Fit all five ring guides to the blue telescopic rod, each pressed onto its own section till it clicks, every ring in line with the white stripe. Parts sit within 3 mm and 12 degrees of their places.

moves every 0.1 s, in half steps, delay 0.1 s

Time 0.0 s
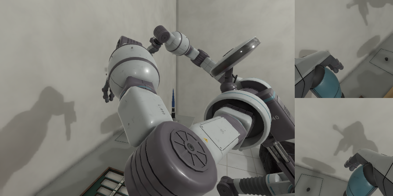C516 R497526519500600500422500563119t521486652i530630654m506630655e603513568 L464549421499600501577501437119t521514652i530370654m506370654e507544302

hold
R500496500 L500496500
R501488498e486510503 L500488500e503486497
R503476499e477514503 L503476499e508470497
R501466498e476506501 L503466499e511456494
R503458499e479496498 L503458499e513446495
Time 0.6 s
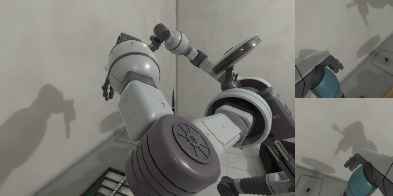C516 R497521519500600500422500563119t521486652i530630654m506630655e600514569 L464545421499600501577501436119t521514652i530370654m506370654e509539302

R503448499e479486493 L501448498e515438495
R500454500e483484495 L500454500e512442496
R498460499e487480495 L500458500502500501500e510448496
R500458500502500501500e491476496 L498458499e510448496
R500456500e492472494 L498456499e510446496
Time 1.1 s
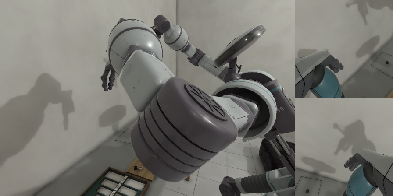C516 R497509519499600500422499563119t521486652i530630654m506630655e596509567 L464532420499600501577501436119t521514652i530370654m506370654e512523301

R501454498e492472494 L500454500e510444498
R500454500e492472494 L502454501e510444498
R500454500e492470492 L500454500e510444498
R500456500e494470493 L500458500e510448498
R500464500e495474496 L500464500e508454497
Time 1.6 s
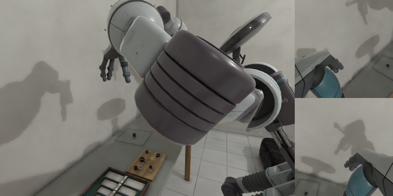C516 R497498518499600500422499563119t521486652i530630654m506630655e594503566 L464522420499600501577501436119t521514652i530370654m506370654e514511300

R500462500e495472496 L500460500e508452497
R500456500e496468494 L500456500e508448497
R500452500e495466491 L501452498e510444498
R501458498e496468494 L501458498e510448496
R501460498e496470494 L500460500e510448496
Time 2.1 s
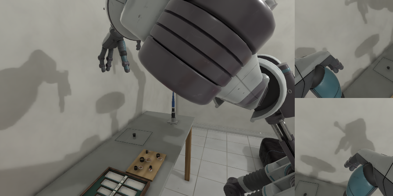C516 R497487518499600501422499563119t521486652i530630654m506630655e593495564 L464510420499600501577501436119t521514652i530370654m506370654e517498300

R500460500e496470494 L500460500e510446496
R500454500e497468492 L500456500e512442496
R500460500e497470492 L500458500e510444496
R500460500e498472490 L500458500e512440496
R499460502e496476490 L500460500e512438496
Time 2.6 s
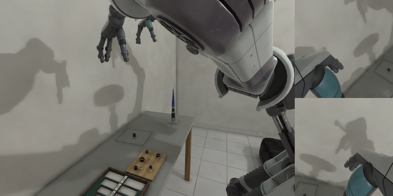C516 R498475518499600501422499563119t521486652i530630654m506630655e592486562 L464498420499600501577502436119t521514652i530370654m506370654e520480299

R499468502e498480490 L500468500e512440496
R497484501e497488492 L497480501e508450497
R495498502498500499500e494502493 L497494503e504468500
R494506504e493510497 L497502503500500500500e499488502
Re494508500 Le497502503
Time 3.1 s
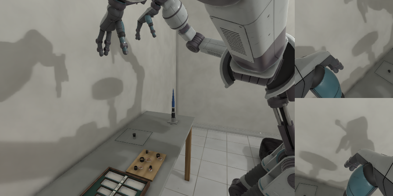C516 R497471519500600499422500563119t521486652i530630654m506630655e591484560 L464494421499600501577501436119t521514652i530370654m506370654e522469298

L498498499500500500500
hold
hold
Rm500499500
Ri498500500m500485501
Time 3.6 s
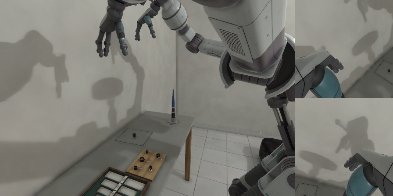C516 R497471519500600500422500563119t521486652i530630654m506630655e591485560 L464494421499600501577501436119t521514652i530370654m506370654e522469298

Ri495500500m500447484 L499498502
Ri493500499m502429455
Ri494500499m503444445
Rm502475458
Rm501494482
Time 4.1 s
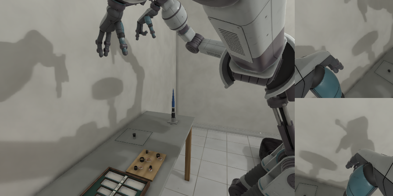C516 R497471519500600500422500563086t521486652i522629653m508556602e591485560 L463494421499600501577501436119t521514652i530370654m506370654e522469299

Rm500498492
Rm500500494
hold
hold
hold
hold
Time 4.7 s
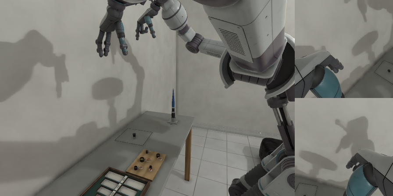C516 R497471519500600500422500563086t521486652i522629653m508555593e591484560 L464494421499600501577501436119t521514652i530370654m506370654e522469299

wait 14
R500510496t500502500i499491502e505502504
R499526491500498500500t500505501i499488502e511502509
R498548484498494499500t500508501i500486501e522500516
R498564478497490501500t500509501i500488500e538496524
R499584471496486500500t500511500i500489500e547492528
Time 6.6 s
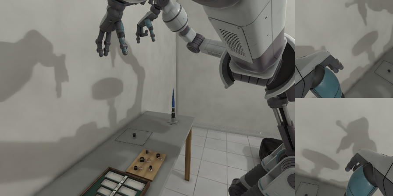C516 R496478516500600499421500561072t522492653i522615654m508555593e593485562 L463494421499600501577501436119t521514652i530370654m506370654e522469299

R498598469494482500500t500511500i500489498e550494530
R497604466491478501500t500511500i501489493e536522528
R497608466491478501500t500511500i502489487e516554524
R495612465491476501500t500510497i502491484e506576522
R493608465491474501500t501511490i502491488e498592516
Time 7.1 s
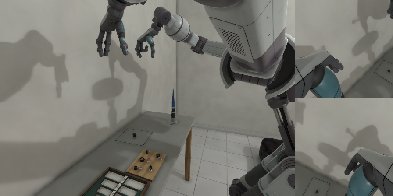C516 R496506507500600494410503544044t522511653i523595642m508555593e602492569 L464494421499600501577501436119t521514652i530370654m506370654e522469299

R496608464491472501500t502511483i501497493e498602514
R498606464488472502500t502509483i501496498e505596513
R497606466488472502500t501506490e509586510
R497608466489472500500t500504495e510582506
R495608465491470501500t500503499e511580505
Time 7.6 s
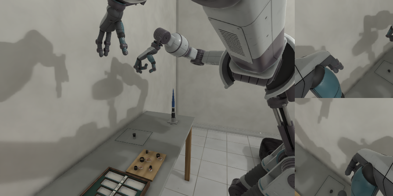C516 R495531498502599487403505522028t524524634i525589635m508555593e602511572 L464494421499600501577501436119t521514652i530370654m506370654e522469299

R495606465490470502500t500502499
R495610465489468500500t500499501i500499499
R495608465489468500500t500502500i499500500
R496608464488468502500t500501500i500501500e508576490
R498606464488470502500i500501500e509572489
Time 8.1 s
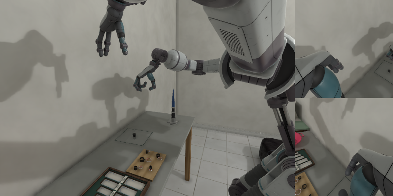C516 R493559489507598480400506494025t524526634i525588635m508555593e604532571 L464494421499600501577501436119t521514652i530370654m506370654e522469299

R497606466489470500500e506570485
R495608465489470500500e502570479
R495608465490470502500e499570476
R495606465490472502500e497568475
R496608464491472501500e493566471
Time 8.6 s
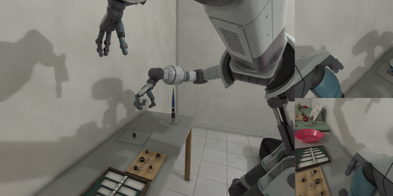C516 R492590479513595473407503464024t524527634i525589635m508555593e604554565 L464494421499600501577501436119t521514652i530370654m506370654e522469299

R493606465491472501500e490562466
R495606461491474501500e488562460
R496606457493476501500e485562457
R495602450493476501500e481560453
R494596446493478501500e478554450
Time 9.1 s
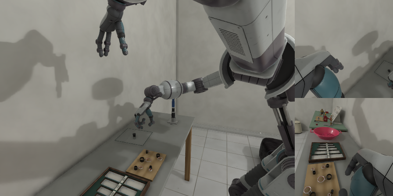C516 R491614469519594471417500445024t524527634i525589635m508555593e601567557 L464494421499600501577501436119t521514652i530370654m506370654e522469299

R493592439493480501500e475552446
R492586436496482500500
R492572440497486501500e472532454
R495554450497490501500e475516466
R497534466e485508479
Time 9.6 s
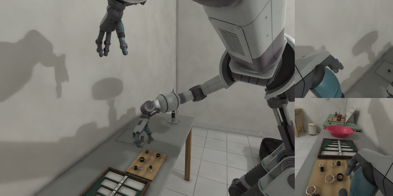C516 R489637453524592470427496431024t524527634i525589635m508555593e593579542 L463494421499600501577501436119t521514652i530370654m506370654e522469299

R498520480497498501500
R499508493
R501502498500500500500
hold
R500500500
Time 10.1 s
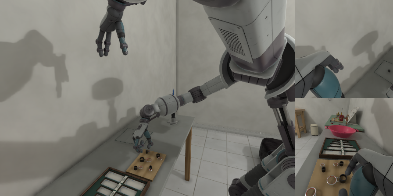C516 R489640450524592469428495431024t524527634i525589635m508555593e592581540 L464494421499600501577501436119t521514652i530370654m506370654e522469299

hold
R496504494
R493508486
R487518473
R482524464t500502500i500499501
R480526464t500501499i500499500
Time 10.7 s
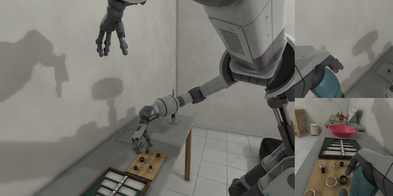C516 R488641447524592469428495431024t524527634i525589635m508555593e590582537 L464494421499600501577501436119t521514652i530370654m506370654e522469299

R482524471t500503499i500497499m500500499
R487526484t500501500i500499500m501500500
R495526491i500499500
R499520497t500503499i500497499m500500498
R501512498t500501500i500498500m500500501
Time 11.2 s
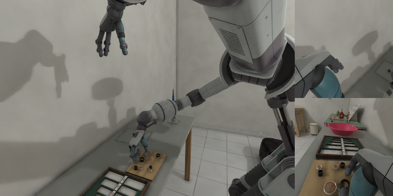C516 R484648441524592469428496431021t524529633i525587635m509555592e586585530 L463494421499600501577501436119t521514652i530370654m506370654e522469299

Rt500502499i500497499m500500499
Rt500499501i500501501m500500501
Rt500500501i500499501
Rt500503501i500496501
Rt500505500m500500501
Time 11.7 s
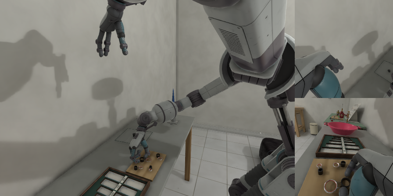C516 R484650441524592469428495431018t524531634i525584635m509555592e587586529 L464494421499600501577501436119t521514652i530370654m506370654e522469299

Ri501495500
Rt500503500i501495500
Rt500497500i500498500
Rt500500499i500498499m500500499
Rt501504497i501496497m500499496
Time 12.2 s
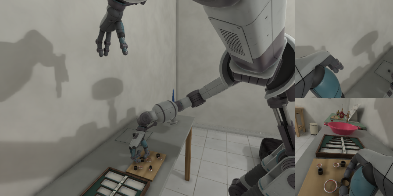C516 R484650441524592469428495431014t524533634i526579636m509555593e587586529 L464494421499600501577501436119t521514652i530370654m506370654e522469299

Rt501508497i501494497e497492503
R500492500m500500496
R499482502t500508498i501493498m500500496
R500472500m500500496
R500464500i501492498m500500496
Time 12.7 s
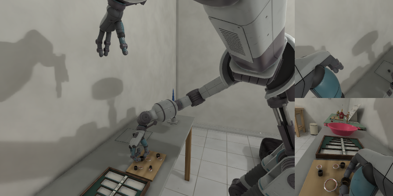C516 R484648441524592469428495431011t525535633i526578635m509554587e586584530 L464494421499600501577501436119t521514652i530370654m506370654e522469299

R500462500i501492497m500500496
R500466500
R500478500m500500496
hold
hold
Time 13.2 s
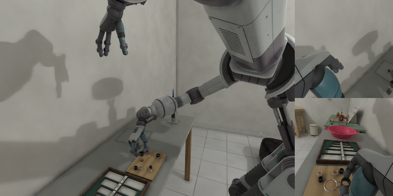C516 R484640441524592469428495431010t524536633i526578635m509554581e586581533 L464494421499600501577501436119t521514652i530370654m506370654e522469299

Rm500501498
R500498500
R504490506
R509478515
R516460528
R523444538e521472548
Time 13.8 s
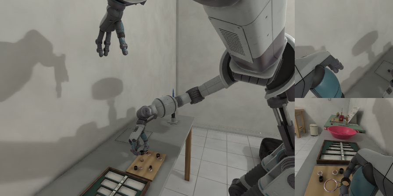C516 R485638442524592469428496431011t524536633i526578635m509555579e587580534 L463494421499600501577501436119t521514652i530370654m506370654e522469299

R529428551500502500500e527462559
R533416557e534460564
R536410560499502497500e537458561
R538412559499502497500e538458559
R536410560e538456555
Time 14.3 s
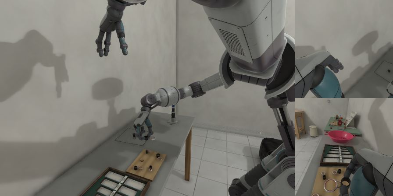C516 R493617456523592469427495432011t524536633i526578635m509555579e596569552 L464494421499600501577501436119t521514652i530370654m506370654e522469298

R536412560499502497500e539458551
R535408562e540456549
R537414563501502498500e541456547
R537416567501502498500e544458544
R537420572499502497500e547458543
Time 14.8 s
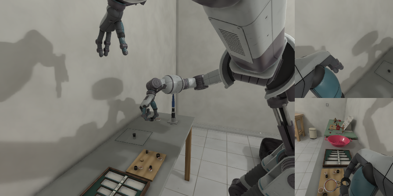C516 R503594472522592469425496434011t524536633i526578635m509555579e608558565 L464494421499600501577501436119t521514652i530370654m506370654e522469299

R537426578499502497500e552460541
R537434583499502497500e556464538
R539438588499502497500e559466535
R540448592499504497500e562470532
R539458599e563474531
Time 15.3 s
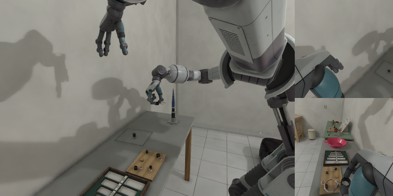C516 R512577491522592468424496436011t524536633i526578635m509555579e619550573 L463494421499600501577501436119t521514652i530370654m506370654e522469298

R538464602501502498500e561476525
R537474604501502498500e561480521
R536480606e560482518
R536488606499502497500e556486517
R533492607501504498500e553488513
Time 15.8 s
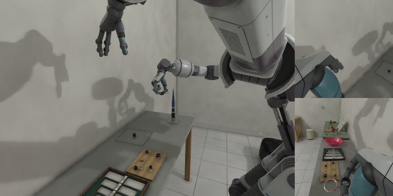C516 R522569517522592467422496438011t524536633i526578635m509555579e636544580 L464494421499600501577501436119t521514652i530370654m506370654e522469298

R535494608e552488511
R535496608501502498500e544486508
R535498608e538488507
R535496608501502498500e536488506
R538500607501502498500e534488506
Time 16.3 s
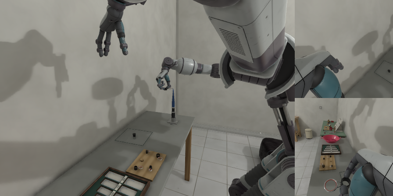C516 R531567545521592466420496440011t524536633i526578635m509555579e649541582 L464494421499600501577501436119t521514652i530370654m506370654e522469298

R539498605501502498500
R541500604501502498500
R540502601
R538504592e516488502
R531502576
